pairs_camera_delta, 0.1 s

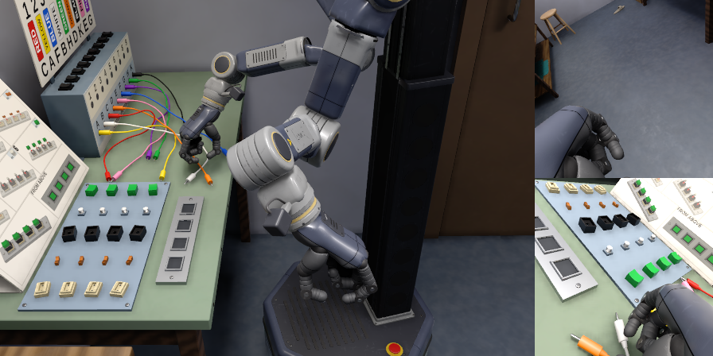R -158 -40 1281, 14 90 41, -89 30 -36, 9, tips 18 30 107, 18 65 108, 6 43 74, -10 40 66, -21 39 60. L 94 178 734, -5 92 39, -100 -6 3, 10, tips 18 -29 106, 18 -65 107, 6 -43 74, -10 -40 66, -22 -39 59. Base. Camera 1531, -4 -81 -58

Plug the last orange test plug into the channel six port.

R: position x=+4 y=+13 z=+0 rotation rx=+0.1 ry=+0.8 rz=+0.5 thumb thumb_x=+0 thumb_y=-1 thumb_z=+0 index index_x=+0 index_y=+0 index_z=+0 middle middle_x=+0 middle_y=+0 middle_z=+0 ring ring_x=+0 ring_y=+0 ring_z=+0 little little_x=+0 little_y=+0 little_z=+0 | L: position x=+0 y=+0 z=+0 grip=+1 thumb thumb_x=+0 thumb_y=+0 thumb_z=+0 index index_x=+0 index_y=+0 index_z=+0 middle middle_x=+0 middle_y=+0 middle_z=+0 ring ring_x=+0 ring_y=+0 ring_z=+0 little little_x=+0 little_y=+0 little_z=-1 | base forward=+0 left=+0 turn_left=+0.0
